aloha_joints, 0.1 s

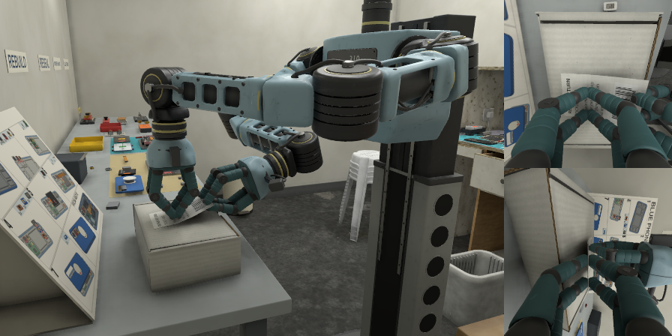R joints 63 1 -100 101 -8 -99 98, 474 96 920, 94 4 -34, 34 1 94, 0, tips 19 -5 131, 19 6 132, -19 6 131, -19 -6 130. L joints 80 24 -80 76 79 -93 54, 543 99 912, 1 0 -100, -100 -4 -1, 0, tips 19 4 130, 19 -5 130, -19 -5 130, -19 4 130. Torso joints 675. Base. Camera 632 774 1166, -33 -91 -26, -94 34 0
[1.390, 0.411, -1.393, 1.332, 1.381, -1.624, 0.943, 0.00, 0.019, 0.004, 0.130, 0.019, -0.005, 0.130, -0.019, -0.005, 0.130, -0.019, 0.004, 0.130, 1.096, 0.020, -1.752, 1.764, -0.139, -1.722, 1.712, 0.00, 0.019, -0.005, 0.131, 0.019, 0.006, 0.132, -0.019, 0.006, 0.131, -0.019, -0.006, 0.130, 0.675, 0.000, 0.000, 0.000]

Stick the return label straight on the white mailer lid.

[1.363, 0.415, -1.404, 1.342, 1.368, -1.601, 0.949, 0.00, 0.019, -0.019, 0.115, 0.019, 0.031, 0.102, -0.019, 0.030, 0.103, -0.019, -0.031, 0.102, 1.095, 0.020, -1.752, 1.763, -0.140, -1.721, 1.712, 0.00, 0.019, -0.006, 0.131, 0.019, 0.007, 0.132, -0.019, 0.007, 0.131, -0.019, -0.007, 0.130, 0.675, 0.000, 0.000, 0.000]
